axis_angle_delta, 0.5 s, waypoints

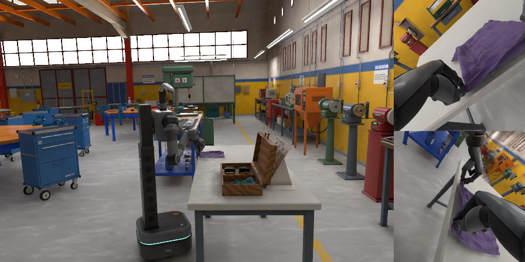R 346 -1 848, 9 -3 -100, 57 82 3, 0, tips 15 42 124, 24 51 125, 6 52 125, -14 42 56. L 433 198 833, 4 -1 -100, -92 38 -4, 0, tips 20 -44 121, 25 -59 125, 6 -51 123, -14 -43 56. Base. Camera -395 -2453 1429, 28 95 -15, 96 -29 -3

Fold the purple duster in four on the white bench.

right position: 0.0 0.0 0.0; rotation: 0.09 -0.70 -0.71 0.2; thumb: 0.5 2.8 -1.2; index: -0.1 -1.5 -0.6; middle: 0.0 -1.4 -0.8; ring: 0.0 0.0 0.0
left position: 0.1 0.1 0.0; gripper: 3.7; thumb: -0.3 2.6 0.2; index: 0.2 -1.6 -0.1; middle: 0.0 -2.4 0.2; ring: 0.0 0.3 0.8
base: 0.0 0.0 0.0
